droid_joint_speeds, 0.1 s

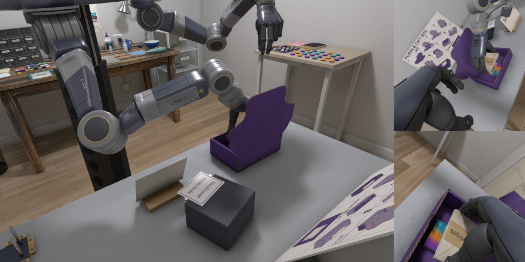R joints 26 51 -62 82 58 -70 -21, 535 -23 78, 1 2 -100, 50 86 2, 94, tips 15 -10 124, 21 99 125, 4 100 125, -12 99 122, -27 94 107. L joints 40 72 -40 79 83 -100 -36, 534 203 280, 3 -5 -100, -42 91 -6, 50, tips 15 -14 125, 23 -79 126, 6 -79 125, -10 -40 66, -22 -39 60. Torso joints 566. Base. Camera 697 -693 473, -38 78 -50, 91 41 -5

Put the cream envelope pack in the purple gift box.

[0.00, -0.18, -0.05, -0.19, -0.07, 0.21, -0.21, 0.17, 0.000, 0.000, 0.000, 0.000, 0.000, 0.000, 0.000, 0.000, 0.000, 0.000, 0.000, 0.000, 0.000, 0.000, 0.000, 0.00, 0.00, 0.00, 0.00, 0.00, 0.00, 0.00, 0.48, 0.000, 0.000, 0.000, 0.000, 0.000, 0.000, 0.000, 0.000, 0.000, 0.000, 0.000, 0.000, 0.000, 0.000, 0.000, 0.001, 0.000, 0.000, 0.00]
